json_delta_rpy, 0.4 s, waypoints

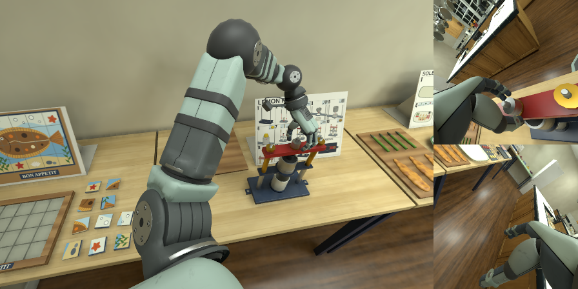R 444 -219 1182, 0 0 -100, 91 -42 0, 81, tips 13 -8 103, 20 86 105, 5 88 106, -9 34 55. L 495 347 1122, -1 0 -100, -30 95 0, 40, tips 13 -13 105, 20 -66 105, 5 -66 105, -9 -34 51. Base. Head 65 46. Camera 88 75 1553, 29 63 -73, 91 -42 0

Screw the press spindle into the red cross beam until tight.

{"right": {"position": {"x": -0.4, "y": -1.3, "z": 0.0}, "rotation": {"roll": 0.1, "pitch": 0.0, "yaw": 0.0}, "thumb": {"thumb_x": -0.1, "thumb_y": 0.0, "thumb_z": 0.0}, "index": {"index_x": 0.1, "index_y": 1.7, "index_z": 0.1}, "middle": {"middle_x": 0.0, "middle_y": 0.2, "middle_z": 0.0}, "ring": {"ring_x": 0.0, "ring_y": -0.2, "ring_z": -0.1}}, "left": {"position": {"x": -0.3, "y": 2.2, "z": 1.1}, "rotation": {"roll": 0.1, "pitch": -0.6, "yaw": 46.9}, "grip": 0.52, "thumb": {"thumb_x": 0.0, "thumb_y": 0.8, "thumb_z": 0.0}, "index": {"index_x": -0.1, "index_y": -1.3, "index_z": -0.3}, "middle": {"middle_x": 0.0, "middle_y": 0.3, "middle_z": 0.4}, "ring": {"ring_x": 0.0, "ring_y": 0.0, "ring_z": 4.0}}, "base": {"forward": 0.0, "left": -0.1, "turn_left": 0.0}}
